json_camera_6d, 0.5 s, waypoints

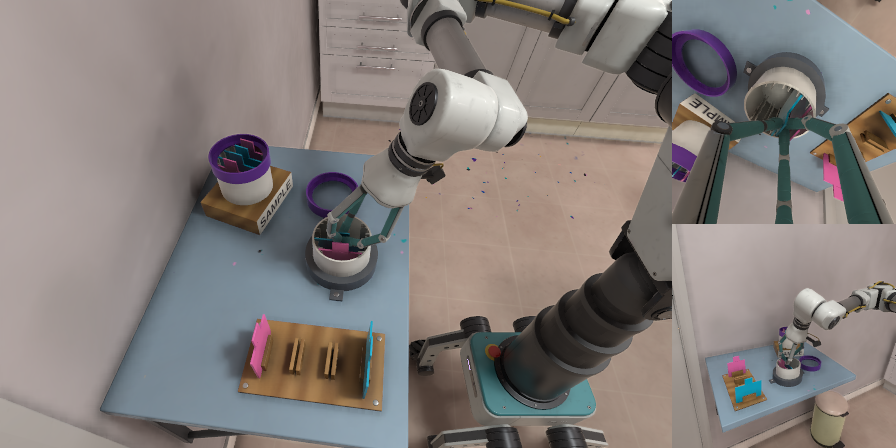R 11 22 657, -40 52 75, -13 78 -61, 0, tips 0 -8 199, 4 3 199, -5 3 199. Base. Camera 623, 1 -62 -79
{"arm": {"position": [0.011, 0.022, 0.657], "rotation": [0.906, 0.342, 0.248, -0.129, 0.782, -0.610], "gripper": 0.000, "thumb": [0.000, -0.008, 0.199], "index": [0.004, 0.003, 0.199], "middle": [-0.005, 0.003, 0.199]}, "base": [0.000, 0.000, 0.000]}

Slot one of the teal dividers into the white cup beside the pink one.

{"arm": {"position": [0.011, 0.023, 0.659], "rotation": [0.906, 0.343, 0.249, -0.129, 0.782, -0.609], "gripper": 0.000, "thumb": [0.000, -0.007, 0.199], "index": [0.003, 0.001, 0.199], "middle": [-0.004, 0.002, 0.199]}, "base": [0.000, 0.000, 0.000]}
